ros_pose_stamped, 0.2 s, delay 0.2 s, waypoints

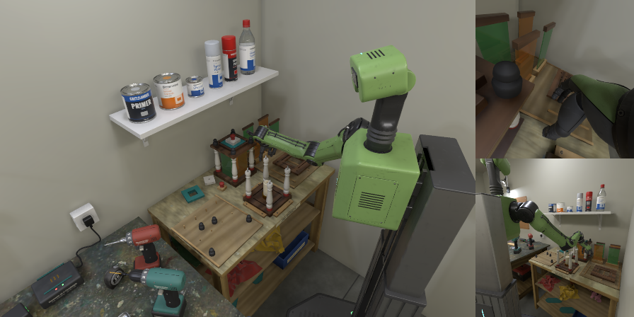R 495 -557 133, 19 2 -98, -44 -89 -10, 64, tips 15 8 124, 24 86 125, 6 86 125, -10 40 66. Base. Camera 163 712 1067, 30 -76 -58, -94 -33 -5
pose: {position: {x: 0.4951, y: -0.5568, z: 0.1326}, orientation: {x: -0.969, y: 0.229, z: -0.092, w: 0.030}}
gripper: {position: 0.0636}
thumb: {thumb_x: 0.0146, thumb_y: 0.0076, thumb_z: 0.1243}
index: {index_x: 0.0241, index_y: 0.0860, index_z: 0.1255}
middle: {middle_x: 0.0062, middle_y: 0.0863, middle_z: 0.1251}
ring: {ring_x: -0.0100, ring_y: 0.0399, ring_z: 0.0656}
base: {forward: 0.0000, left: 0.0000, turn_left: 0.000}

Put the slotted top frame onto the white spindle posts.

pose: {position: {x: 0.4212, y: -0.6174, z: 0.0900}, orientation: {x: -0.944, y: 0.328, z: -0.030, w: 0.004}}
gripper: {position: 0.0639}
thumb: {thumb_x: 0.0147, thumb_y: 0.0074, thumb_z: 0.1243}
index: {index_x: 0.0241, index_y: 0.0862, index_z: 0.1255}
middle: {middle_x: 0.0061, middle_y: 0.0868, middle_z: 0.1251}
ring: {ring_x: -0.0099, ring_y: 0.0400, ring_z: 0.0653}
base: {forward: 0.0000, left: 0.0000, turn_left: 0.001}
